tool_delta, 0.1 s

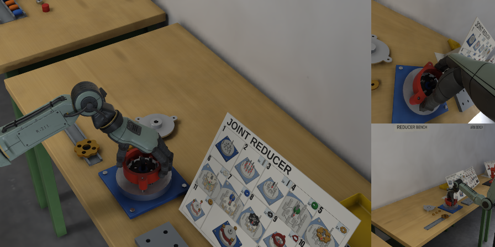R -116 1079 1078, -1 100 0, 100 1 -7, 103, tips 20 -6 149, 28 117 150, 5 116 150, -16 109 145. Base. Camera 1975, 0 66 76, 100 0 0

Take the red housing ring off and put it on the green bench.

R499500491500500500485t502551500i499466500m500481499r500500500
